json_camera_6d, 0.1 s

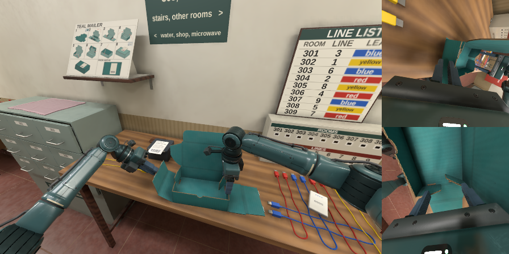R 143 218 548, 1 88 48, 10 -47 88, 76. L -156 187 583, 69 59 42, 72 -55 -42, 13. Base. Head 0 27. Camera 1335, 0 -89 -45
{"right": {"position": [0.143, 0.218, 0.548], "rotation": [-0.995, -0.040, 0.090, 0.099, -0.474, 0.875], "gripper": 0.076}, "left": {"position": [-0.156, 0.187, 0.583], "rotation": [0.018, -0.596, 0.803, 0.723, -0.547, -0.422], "gripper": 0.013}, "base": [0.000, 0.000, 0.000], "head": [-0.002, 0.471]}

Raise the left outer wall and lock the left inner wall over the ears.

{"right": {"position": [0.144, 0.230, 0.553], "rotation": [-0.995, -0.037, 0.096, 0.102, -0.458, 0.883], "gripper": 0.075}, "left": {"position": [-0.124, 0.190, 0.582], "rotation": [0.021, -0.559, 0.829, 0.636, -0.633, -0.442], "gripper": 0.048}, "base": [0.000, 0.000, 0.000], "head": [-0.002, 0.472]}
